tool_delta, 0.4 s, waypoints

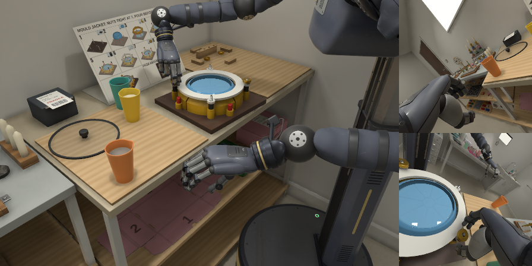R -95 493 1074, 0 100 0, 27 0 -96, 43, tips 15 18 124, 23 76 125, 6 76 125, -10 40 66, -21 39 60. L 0 480 513, -50 87 1, 87 50 -1, 44, tips 15 -18 124, 21 -76 125, 4 -77 125, -12 -77 121, -27 -78 109. Base. Camera 1396, 0 56 83, 100 1 0

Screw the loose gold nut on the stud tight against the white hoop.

R501500500500500500495t500502500i500497500m500496500r499500499l500499500 L500500500500500500501t500500500i500500500m500500500r500500500l500500500 B500500500
